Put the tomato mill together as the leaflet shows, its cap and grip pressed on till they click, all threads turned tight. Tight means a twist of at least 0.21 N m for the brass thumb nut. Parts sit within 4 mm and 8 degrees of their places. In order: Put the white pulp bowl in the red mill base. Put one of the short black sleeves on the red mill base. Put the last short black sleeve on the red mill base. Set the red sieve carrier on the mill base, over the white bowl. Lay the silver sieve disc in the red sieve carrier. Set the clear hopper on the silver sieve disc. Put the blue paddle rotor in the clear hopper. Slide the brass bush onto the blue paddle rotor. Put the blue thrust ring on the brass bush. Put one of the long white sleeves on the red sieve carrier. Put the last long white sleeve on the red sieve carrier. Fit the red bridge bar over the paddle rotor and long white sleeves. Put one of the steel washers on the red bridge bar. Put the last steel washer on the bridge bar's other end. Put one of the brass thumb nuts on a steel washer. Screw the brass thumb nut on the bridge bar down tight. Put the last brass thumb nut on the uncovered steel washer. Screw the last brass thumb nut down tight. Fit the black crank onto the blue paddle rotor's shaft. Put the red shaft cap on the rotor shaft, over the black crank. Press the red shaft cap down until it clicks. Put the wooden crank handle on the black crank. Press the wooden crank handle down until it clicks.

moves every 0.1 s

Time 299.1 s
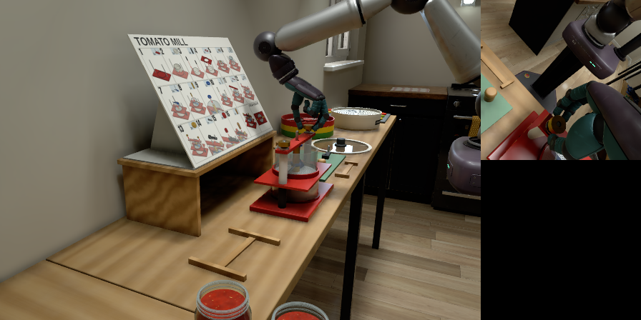C517 R546553508500600500598500481028t515525624i524569625m506567625r490543556l478542551e596471484

Ri500503500m500506500r500498506l500499503
Rt500498500m500503500r500499504l501498506
R502499500500496501500l501500503
R502499500500477501500r500500502l500500503
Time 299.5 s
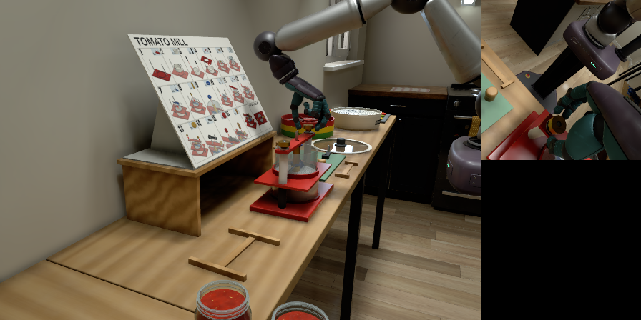C517 R546553508500600500599500484034t515522624i524571625m506572625r490541561l479540556e597471484

R502499500500456500500l500500502
R501499500500440500500r500500502
R501498501501433500500r500500502
R501498501501431500500r500500502l500500501
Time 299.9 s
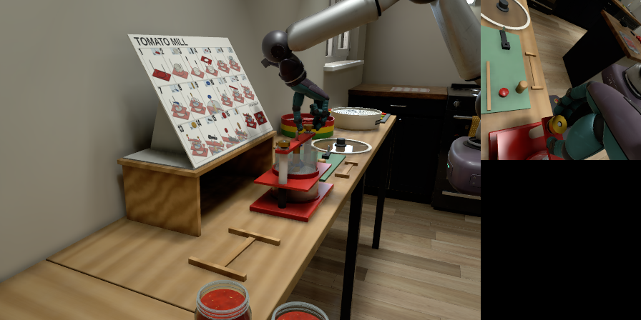C517 R546553508499600500587501550034t515522624i524571625m506572625r490541564l478540558e602466479

R501498501501431500500r500500502
R501499500501431500500
R501499500501431500500r500499501l501499501
R501499500500431500500r500499501
